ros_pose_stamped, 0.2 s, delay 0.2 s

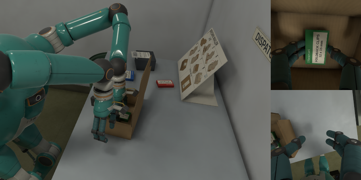R 480 -113 938, 13 -2 -99, -17 -99 0, 50, tips 0 -34 145, 12 33 146, -12 33 146. L 469 121 823, 13 0 -99, 0 -100 0, 51, tips 0 35 146, 12 -33 147, -12 -33 147. Base. Camera 635 -673 1537, -12 81 -58, 97 22 12
right_pose: {position: {x: 0.4800, y: -0.1129, z: 0.9378}, orientation: {x: 0.994, y: -0.084, z: 0.067, w: 0.004}}
right_gripper: {position: 0.0502}
right_thumb: {thumb_x: 0.0000, thumb_y: -0.0343, thumb_z: 0.1451}
right_index: {index_x: 0.0115, index_y: 0.0333, index_z: 0.1462}
right_middle: {middle_x: -0.0115, middle_y: 0.0326, middle_z: 0.1463}
left_pose: {position: {x: 0.4692, y: 0.1209, z: 0.8230}, orientation: {x: 0.998, y: -0.002, z: 0.067, w: 0.000}}
left_gripper: {position: 0.0510}
left_thumb: {thumb_x: 0.0000, thumb_y: 0.0353, thumb_z: 0.1456}
left_index: {index_x: 0.0115, index_y: -0.0327, index_z: 0.1469}
left_middle: {middle_x: -0.0115, middle_y: -0.0328, middle_z: 0.1467}
base: {forward: 0.0000, left: 0.0000, turn_left: 0.000}

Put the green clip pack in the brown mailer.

right_pose: {position: {x: 0.4800, y: -0.1129, z: 0.9381}, orientation: {x: 0.994, y: -0.084, z: 0.067, w: 0.004}}
right_gripper: {position: 0.0500}
right_thumb: {thumb_x: 0.0000, thumb_y: -0.0344, thumb_z: 0.1452}
right_index: {index_x: 0.0115, index_y: 0.0334, index_z: 0.1462}
right_middle: {middle_x: -0.0115, middle_y: 0.0327, middle_z: 0.1462}
left_pose: {position: {x: 0.4692, y: 0.1208, z: 0.8568}, orientation: {x: 0.998, y: -0.002, z: 0.068, w: 0.001}}
left_gripper: {position: 0.0695}
left_thumb: {thumb_x: 0.0000, thumb_y: 0.0460, thumb_z: 0.1455}
left_index: {index_x: 0.0115, index_y: -0.0441, index_z: 0.1466}
left_middle: {middle_x: -0.0115, middle_y: -0.0442, middle_z: 0.1464}
base: {forward: -0.0001, left: 0.0000, turn_left: 0.000}
